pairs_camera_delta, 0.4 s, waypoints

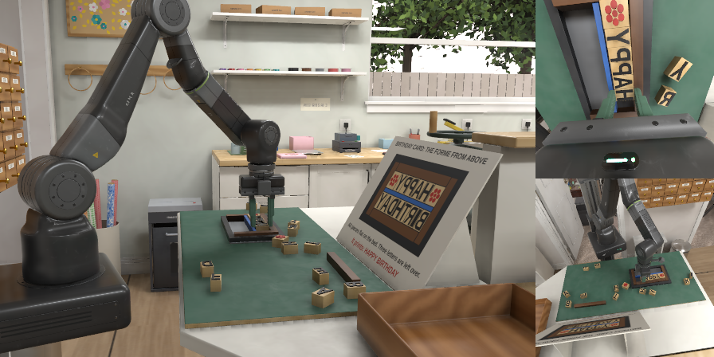R -16 111 1286, 0 99 15, 98 -3 18, 33. Camera 355, 0 -99 -16

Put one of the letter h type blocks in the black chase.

position x=+1 y=+0 z=+0 rotation rx=+0.2 ry=+0.3 rz=+0.2 grip=+15
